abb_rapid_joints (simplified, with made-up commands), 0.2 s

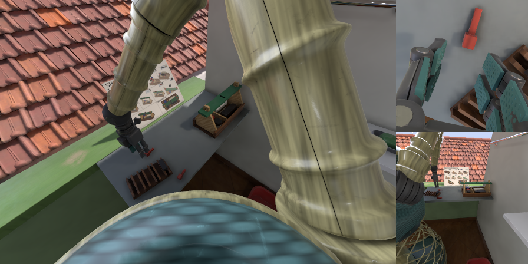R joints 138 -15 51 110 -39 -38 112, 492 260 77, 1 1 -100, -50 -86 -1, 48. Torso joints 644. Base. Camera 128 -4 610, 66 -3 -75, -5 -100 0
MoveAbsJ [138.4,-15.5,50.9,109.6,-39.4,-38.2,111.6], v10, fine, tool0;
g_MoveTo 47.8;
Set_torso [644.2];
Set_base [0.0,0.0,0.0];

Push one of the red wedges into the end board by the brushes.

MoveAbsJ [136.6,-15.2,50.8,109.7,-42.0,-37.9,113.1], v80, fine, tool0;
Set_torso [642.9];
Set_base [0.1,0.0,0.0];
